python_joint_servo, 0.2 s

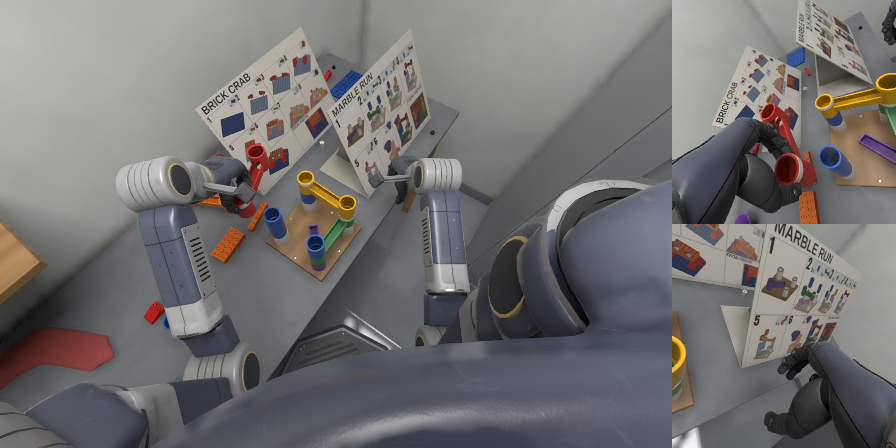R joints 34 -2 -17 105 2 -66 -5, 443 -301 145, 0 0 -100, 97 -24 0, 52, tips 15 13 125, 24 80 126, 6 80 126, -10 40 66, -22 40 59. L joints -42 19 33 109 1 -90 -19, 466 71 255, 0 0 -100, -89 45 0, 36, tips 16 -19 124, 23 -70 125, 7 -71 125, -10 -43 56, -22 -42 50. Torso joints 684. Base. Camera 92 -20 785, 42 -14 -90, -31 -95 0
right.servo_j([0.601, -0.027, -0.289, 1.826, 0.041, -1.155, -0.081])
right.gripper.move(0.052)
right.move_thumb(0.015, 0.013, 0.125)
right.move_index(0.024, 0.080, 0.126)
right.move_middle(0.006, 0.080, 0.126)
right.move_ring(-0.010, 0.040, 0.066)
right.move_little(-0.022, 0.040, 0.059)
left.servo_j([-0.736, 0.338, 0.573, 1.902, 0.017, -1.575, -0.330])
left.gripper.move(0.036)
left.move_thumb(0.016, -0.019, 0.124)
left.move_index(0.023, -0.070, 0.125)
left.move_middle(0.007, -0.071, 0.125)
left.move_ring(-0.010, -0.043, 0.056)
left.move_little(-0.022, -0.042, 0.050)
torso.move(0.684)
base.move(0.000, 0.000, 0.000)

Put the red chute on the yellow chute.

right.gripper.move(0.053)
right.move_thumb(0.015, 0.012, 0.125)
right.move_index(0.024, 0.081, 0.126)
right.move_ring(-0.010, 0.041, 0.065)
right.move_little(-0.021, 0.040, 0.059)
left.servo_j([-0.707, 0.389, 0.536, 1.849, 0.125, -1.629, -0.512])
left.gripper.move(0.021)
left.move_thumb(0.016, -0.032, 0.122)
left.move_index(0.023, -0.064, 0.124)
left.move_middle(0.006, -0.064, 0.123)
left.move_little(-0.021, -0.041, 0.051)
